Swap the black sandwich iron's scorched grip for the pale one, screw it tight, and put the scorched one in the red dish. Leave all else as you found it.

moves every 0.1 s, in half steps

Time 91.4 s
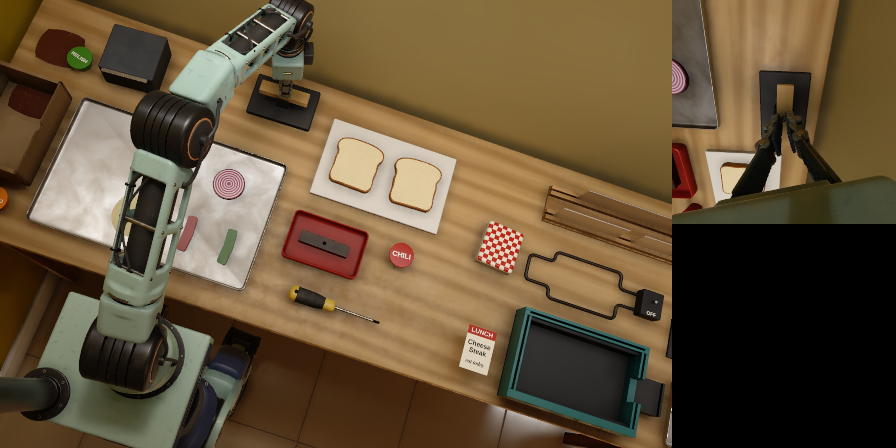C574 R506809417500600500508500600010e465706346

R497500500499610502500
R497500500500606500500
R496500499500572500500
R497500500500536500510
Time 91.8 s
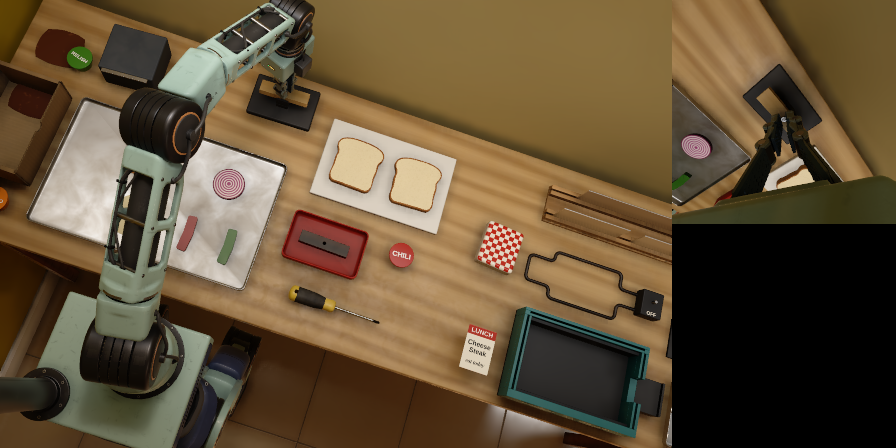C574 R506809417500600500566500575009e461708348

R497498500500506500508
R497496500500480500500
R500498500500440500500
R503500500500406500500
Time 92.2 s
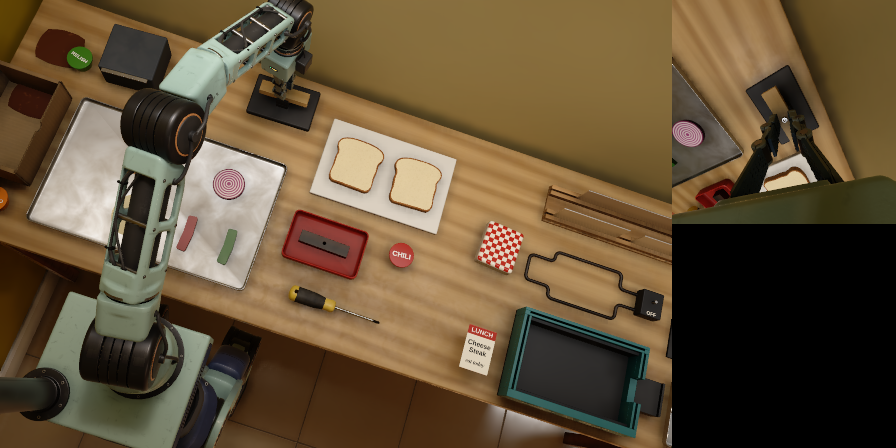C574 R505809418500600500542500591018e462707348

R501500498499394502500
R501500498500390500500
R500500500500390500500
R500500500500392500500
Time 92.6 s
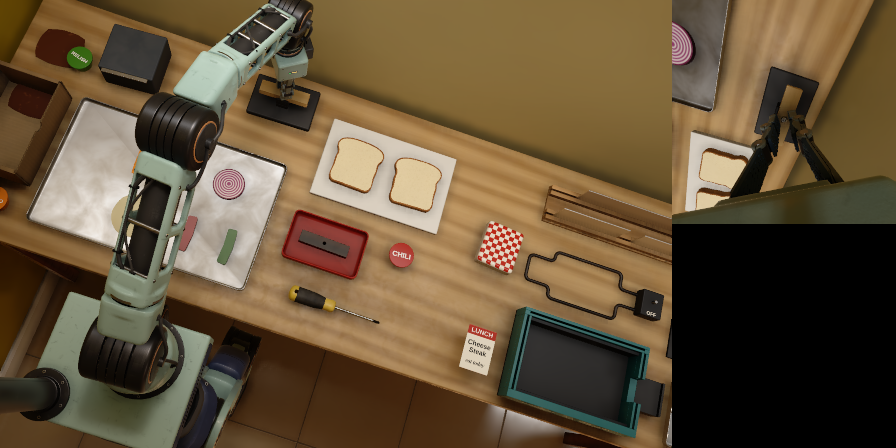C574 R506809417500600500461500592018e467706345

R500500500500390500500
R500500500500390500500
R500500500499388502500
R500500500499392502500
